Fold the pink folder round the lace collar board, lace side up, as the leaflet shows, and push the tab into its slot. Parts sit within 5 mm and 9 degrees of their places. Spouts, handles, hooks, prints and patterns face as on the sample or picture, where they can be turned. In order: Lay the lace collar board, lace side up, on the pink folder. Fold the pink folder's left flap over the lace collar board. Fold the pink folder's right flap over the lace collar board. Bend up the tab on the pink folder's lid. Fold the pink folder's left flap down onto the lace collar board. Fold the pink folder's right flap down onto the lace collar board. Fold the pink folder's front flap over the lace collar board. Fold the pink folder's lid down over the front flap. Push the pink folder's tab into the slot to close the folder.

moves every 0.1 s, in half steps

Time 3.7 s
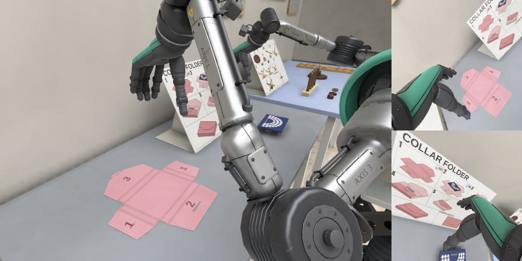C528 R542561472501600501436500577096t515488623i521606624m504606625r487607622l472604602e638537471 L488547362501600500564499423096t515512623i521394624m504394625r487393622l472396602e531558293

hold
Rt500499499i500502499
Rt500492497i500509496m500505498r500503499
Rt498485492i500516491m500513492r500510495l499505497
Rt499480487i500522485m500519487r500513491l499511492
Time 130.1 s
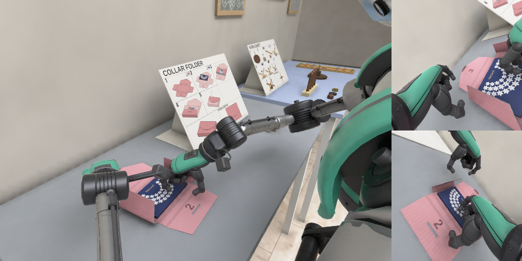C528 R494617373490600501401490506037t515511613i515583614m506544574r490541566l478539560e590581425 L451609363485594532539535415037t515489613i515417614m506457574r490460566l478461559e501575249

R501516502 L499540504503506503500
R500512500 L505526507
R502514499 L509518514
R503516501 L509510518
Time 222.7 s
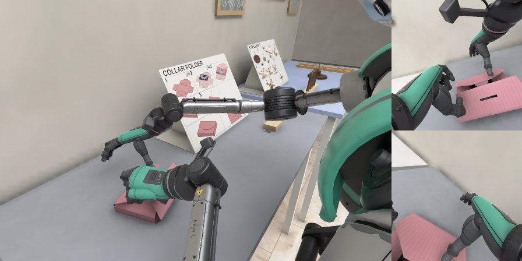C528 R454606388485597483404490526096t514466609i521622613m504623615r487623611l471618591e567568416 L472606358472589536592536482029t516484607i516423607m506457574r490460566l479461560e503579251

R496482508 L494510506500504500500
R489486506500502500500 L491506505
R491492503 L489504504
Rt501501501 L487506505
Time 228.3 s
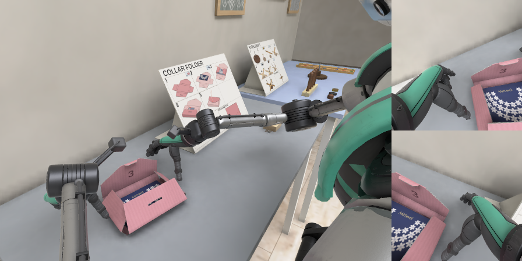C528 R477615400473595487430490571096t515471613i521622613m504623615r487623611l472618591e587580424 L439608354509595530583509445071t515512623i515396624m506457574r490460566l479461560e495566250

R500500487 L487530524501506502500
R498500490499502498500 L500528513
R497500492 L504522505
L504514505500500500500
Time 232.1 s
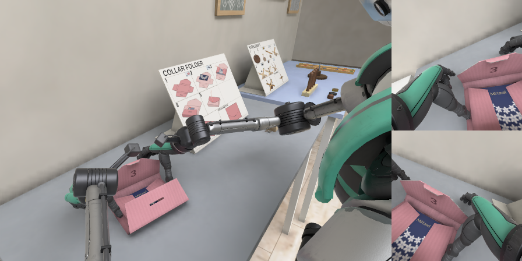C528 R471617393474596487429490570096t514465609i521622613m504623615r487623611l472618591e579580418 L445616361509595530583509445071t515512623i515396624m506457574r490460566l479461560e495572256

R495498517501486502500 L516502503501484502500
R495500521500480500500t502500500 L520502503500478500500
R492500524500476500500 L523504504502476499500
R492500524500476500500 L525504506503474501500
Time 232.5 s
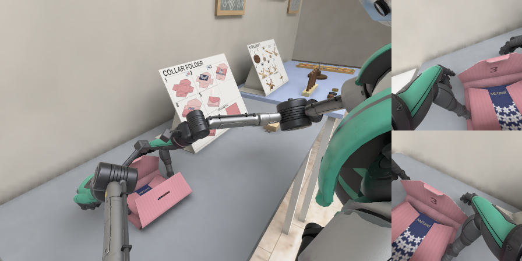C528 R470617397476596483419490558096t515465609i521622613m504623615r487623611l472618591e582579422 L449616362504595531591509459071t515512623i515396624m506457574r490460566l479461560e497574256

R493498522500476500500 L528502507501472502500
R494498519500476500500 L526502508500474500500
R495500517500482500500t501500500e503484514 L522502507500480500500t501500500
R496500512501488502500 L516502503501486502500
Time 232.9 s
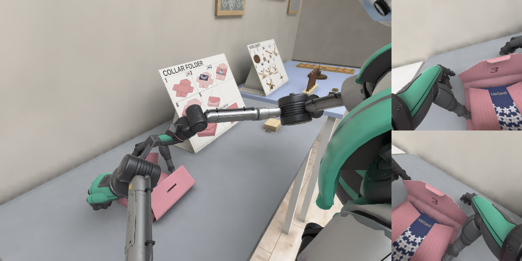C528 R469617401479596480411490544096t514466609i521622613m504623615r487623611l472618591e583576425 L453616363499595531596509474071t515512623i515396624m506457574r490460566l479461560e498578258

L510502503501492502500
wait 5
R499500498500500500500
hold
hold
hold
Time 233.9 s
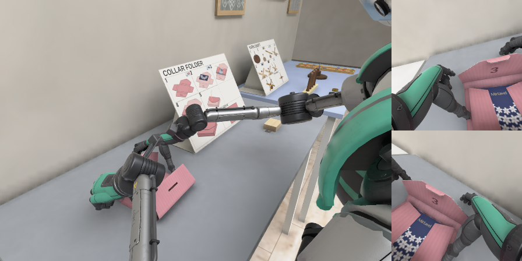C528 R469617401480596479410490542096t514466609i521622613m504623615r487623611l472618591e583575426 L454616363498595531597510476071t515512623i515396624m506457574r490460566l479461560e498579259

Lt502500500
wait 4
Lt502499500
R501500502 L500502500
R504496505t502501500 L499496496
R507492508 L495492493
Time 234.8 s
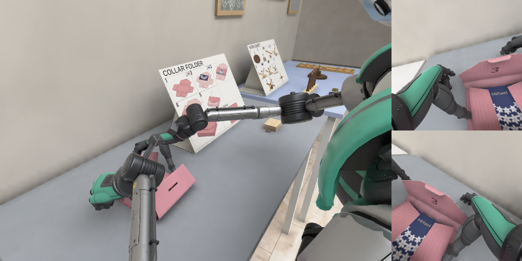C528 R469616402479596479410490543096t514466608i521622613m504623615r487623611l472618591e583575426 L454615363498595531597510476071t516512623i515396624m506457574r490460566l479461560e498579259

R511490513 L493490488
R515492518t501500500 L492492484t501499500
R516496522t500502502 L489494483t501498500e496484484
R516498522t500503504 L489496483t499500500
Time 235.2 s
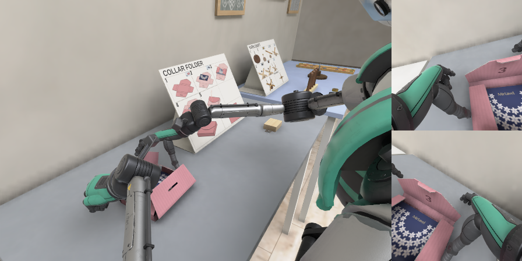C528 R472615406479596480410490543096t515467610i521622613m504623615r487623611l472618591e587574428 L452614359498595531597510476069t517510623i515396624m506457574r490460566l479461560e498576256

R512498517500502500500t500503503 L490492484500506500500t498501500
R508496510t500502502 L491488488498510501500t498502500
R504498505500502500500t500502501
hold
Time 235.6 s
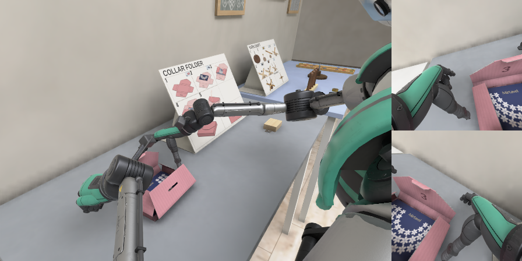C528 R473615408479596480411490544096t515470613i521622613m504623615r487623611l472618591e589574430 L450612357499595531595510472071t515512623i515396624m506457574r490460566l479461560e498574253

hold
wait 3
L500502500
hold
hold
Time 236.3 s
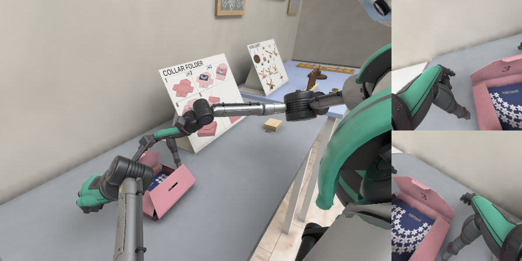C528 R473615408479596480411490544096t515471613i521622613m504623615r487623611l472618591e589574430 L450613358499595531595510472071t515512623i515396624m506457574r490460566l479461560e498574253

hold
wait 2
R508494504500504500500 L496486495497512499500t501492502i500503501
R513488508498508501500 L493474492493524498500t501486502i500508501
R519482510499512503500 L491468493490532497500t500485500i499512501
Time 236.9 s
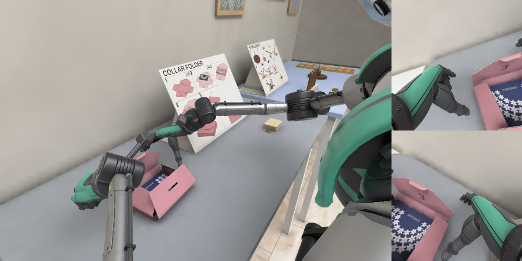C528 R475613409478595480413490548096t515471613i521622613m504623615r487623611l472618591e590574430 L449609356503596527592508461058t516503625i515402626m506457574r490460566l479461560e497571252

R522480509499514503500 L493470498489534498500t500488495i500510500
R526478508499516503500 L495472504489534498500t499490489
R528478507497518503500 L499474509487532498500t500488484i500507491
R529476504497518503500 L499476515487532498500t500494491i500511484
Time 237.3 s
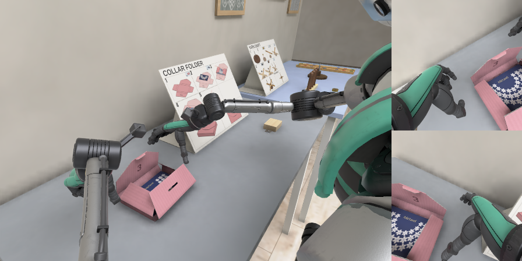C528 R481608410473594482420488558096t515471613i521622613m504623615r487623611l472618591e595575432 L449604357510598517579502439036t516487612i515415622m506457574r490460566l479461560e494567254

R529474498497518503500 L502476523487534500500t501495492i501510483
R528476490498518505500e515498507 L503478526487534500500t501492496i501505502m500500499r500500499l500500499
R526480484498516505500 L504480528487532498500t500499497i500497501m501500500r500500501l501500500
R524482478497516503500 L504480528487532498500t499499501i500503497r500499500
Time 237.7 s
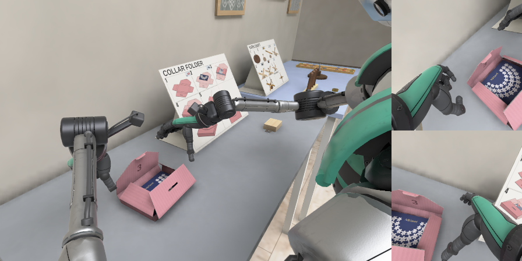C528 R486603408467593484428487569096t515471613i521622613m504623615r487623611l472618591e598575433 L449599363514599504562495421028t516482607i516421615m506457574r490460566l479461559e490566263

R521486469497514503500 L504478528487534500500t500493499i502513488m500500497r500499498l500500498
R512490462499512503500 L506482530487534500500t500501500i500500496m499500500r499500500l499500500
R503496461498512501500 L512486532489532500500t500498499i500500499r500501500l499500500
R495500462498510501500 L519496536490532502500t500505500i499493501m500500502l500500501
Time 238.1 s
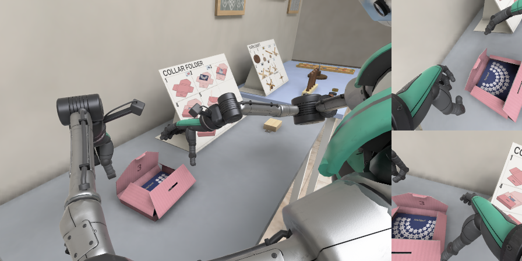C528 R488601401464592485436487576096t515471613i521622613m504623615r487623611l472618591e596578431 L451596369514599492540487409025t516480607i516425608m506457574r490460566l478461559e487564274

R489502464498508501500 L527506539491534503500r500500501
R485504471498506501500 L534514541493532505500
R484504480 L533518539495528504500
R486504486500502500500 L528516530495522504500t500501500
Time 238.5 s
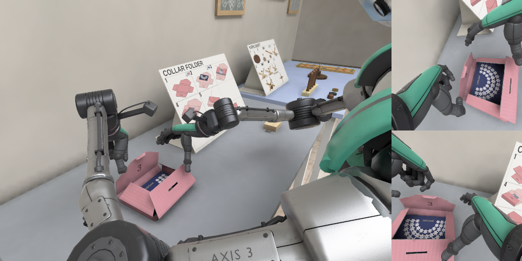C528 R485602395463592486439487578096t515471613i521622613m504623615r487623611l472618591e591580427 L458599377508598485519483403029t516483607i516422608m506457574r490460566l478461559e486565284

R490502491 L520508520497514503500l501500500
L510504509499506503500
L503502501500502500500
hold
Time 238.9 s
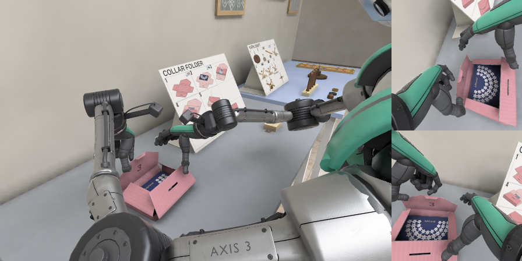C528 R484603394463592486439487578096t515471613i521622613m504623615r487623611l472618591e589580426 L459600379506598483515482403029t516484607i516422608m506457574r490460566l479461559e486565286

hold
hold
Rt500493494i500507494m500507494r500507494l498506493 L511500494500502500500
Ri500508493m500508493 L519500489500504500500
R499500498501498497500t500494494l498506493 L524502485502506499500e499500475
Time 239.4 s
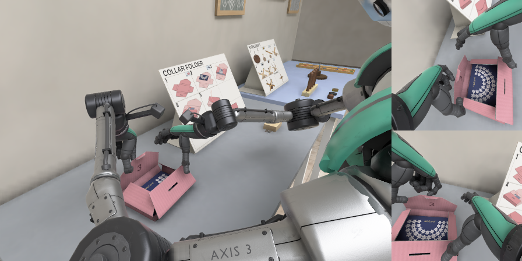C528 R484603394463592486439487578096t515466609i521627609m504628610r487629607l471621588e589580426 L461600378506598483513482402029t516484607i516422608m506457574r490460566l479461559e486565285

R499500498501496497500i500503498r500502498 L525502482504508499500
R501502496502492495500 L527504480503508497500
R501506496504488492500 L531506480503508497500
R500508494505486490500 L533512480503510497500
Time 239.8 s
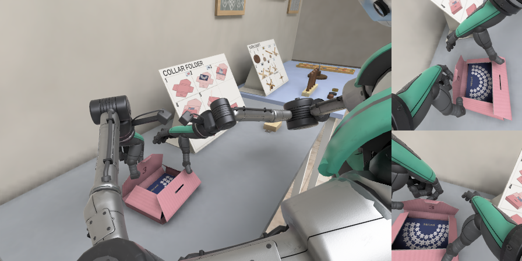C528 R484603394467593486434488574096t515464606i521630607m504631608r487631605l470624585e589580426 L467601374507599485508485401029t516484607i516422608m506457574r490460566l479461559e487566278

R502510493504482488500e492484507 L532516478503510497500
R501512491505480485500 L525518482503510497500
R500516494505482485500 L519516487502508495500
R500522494505482485500 L512512491502508495500
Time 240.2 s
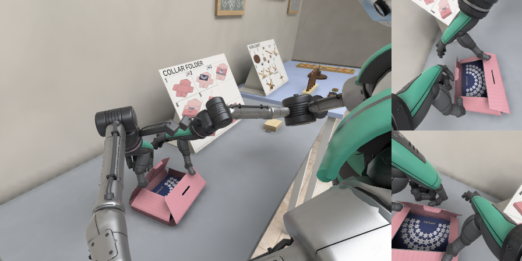C528 R485606392479597486424493564096t515464606i521630607m504631608r487631605l470624585e587577427 L473605370508599487500487401029t516484607i516422608m506457574r490460566l479461559e488568273

R502526495505482485500 L504508494503508497500
R502524495506484487500
R501520496505488490500t499500501
R501514496502492493500 L500498500500502500500
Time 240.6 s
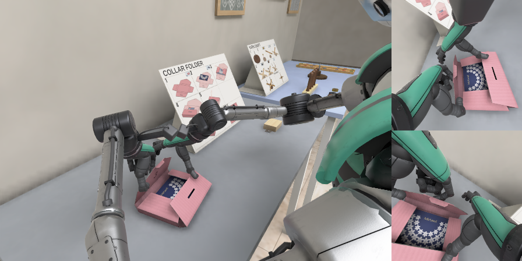C528 R485611391490599488416499555096t515463606i521630607m504631608r487631605l470624585e585576426 L474606369509599488496489401029t516484607i516422608m506457574r490460566l479461559e489569272

R501508497501494496500
R500504500
R500502500t499501500
Rt498501500
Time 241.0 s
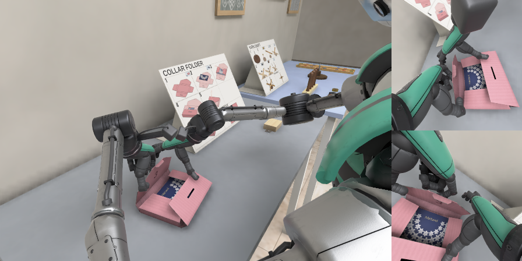C528 R485613391493599488415501553096t515463606i521630607m504631608r487631605l470624585e585576426 L474606369509599488496489401029t516484607i516422608m506457574r490460566l479461559e489569272

Rt499501500
hold
hold
R495502504496502508500
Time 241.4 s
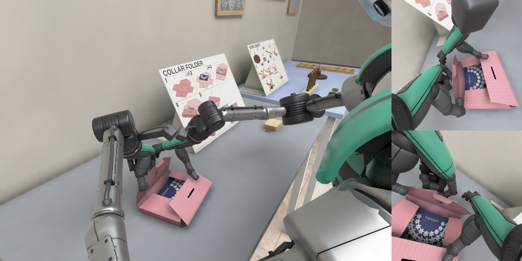C528 R485613391492599487415500553096t514464606i521630607m504631608r487631605l470624585e585576426 L474606369509599488496489401029t516484607i516422608m506457574r490460566l479461559e489569272

R492504507492504513500
R491506510489504517500t501500500 L501500502500498500500
R490506508487504517500 L503500501497498499500
R494504506486504516500 L509498497496496499500
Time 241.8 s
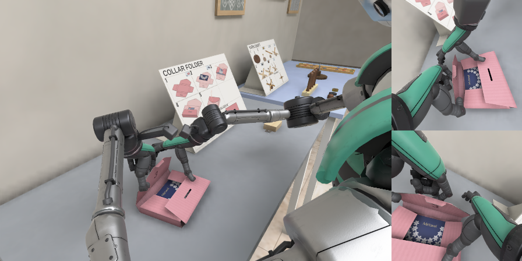C528 R483614392481596479417495556096t515464606i521630607m504631608r487631605l470624585e589579427 L474606369510599487497488401029t516484607i516422608m506457574r490460566l479461559e489569272

R498502505488504513500 L515496495496494499500
R499500503493502509500 L519498493496494501500
L523500492496496499500
L526502490496496499500
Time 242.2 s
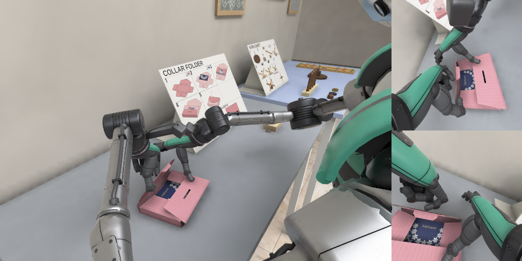C528 R482614393476594475418494557096t515463606i521630607m504631608r487631605l470624585e592580427 L478605368510598485501484401029t516484607i516422608m506457574r490460566l479461559e489569271

L528506490496494499500
R500500500 L526508490496494499500
L524508491496496499500
L521510494496496499500
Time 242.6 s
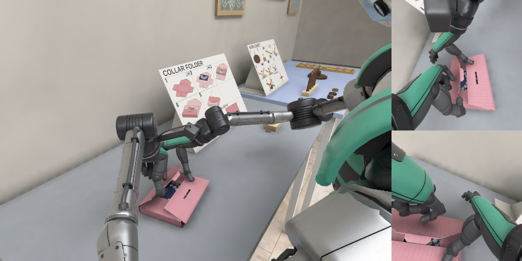C528 R482614393476594475418494557096t515463606i521630607m504631608r487631605l470624585e592580427 L484607366511598482504481402030t516484607i516422608m506457574r490460566l479461559e490569269

L518510496496496499500
Rt500501501 L512506498
L504502499498498501500
hold
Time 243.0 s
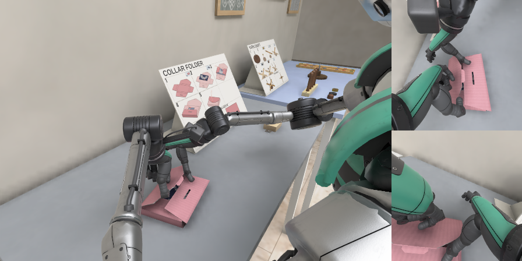C528 R482614393476594475418494557096t515464606i521630607m504631608r487631605l470624585e592580427 L486608365511597480507479402029t516484607i516422607m506457574r490460566l479461559e490570269

L500500500
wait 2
L504504499
L508510497
L508512497
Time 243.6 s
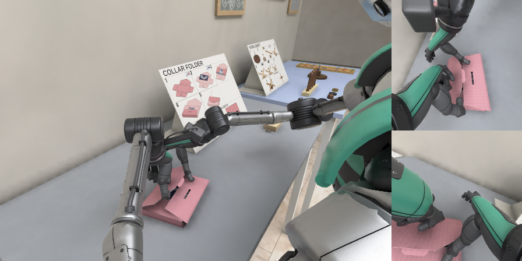C528 R482614393476594475418494557096t515464606i521630607m504631608r487631605l470624585e592580427 L486609365511597480507479402029t516484607i516422607m506457574r490460566l479461559e490570268

R502496499 L508510497
R507484495500496500500
R511470490500494500500 L502504499
R515472488502492499500e502484512
